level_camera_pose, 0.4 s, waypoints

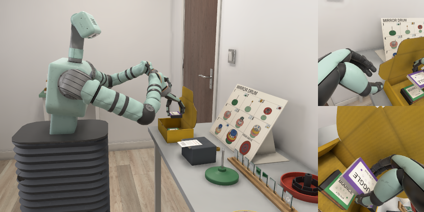R 83 395 1416, 3 99 -14, 98 0 20, 52, tips 13 8 105, 17 72 105, 3 72 105. L 35 298 1622, 12 67 -73, -99 -1 -17, 24, tips 13 -21 104, 18 -58 105, 3 -58 105. Base. Camera 515, 0 24 97, 100 0 0
R521599604503599486598500520052t500500500i500500500m500500500 L509575655512567427401499483024t500500500i500500500m500500500 B500500500

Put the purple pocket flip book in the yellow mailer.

R521613604503599486598500520038t500514499i500491500m501493499 L509575655512567427401500483024
